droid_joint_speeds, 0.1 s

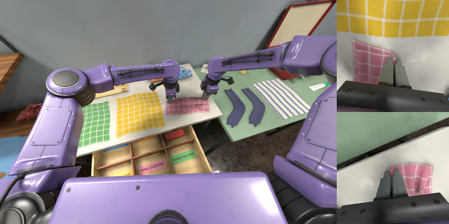R joints 134 23 22 96 -26 -60 -48, 533 -230 137, 0 0 -100, -100 -7 0, 8. L joints 100 9 73 78 -49 -93 8, 517 -23 136, 0 0 -100, 100 7 0, 7. Torso joints 691. Base. Camera 118 -2 651, 53 -2 -85, -3 -100 0

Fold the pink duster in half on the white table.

[0.23, 0.10, 0.02, 0.14, 0.04, -0.18, -0.10, 0.93, 0.20, 0.07, 0.01, 0.26, 0.14, -0.05, 0.27, 0.95, 0.001, 0.000, 0.000, 0.00]
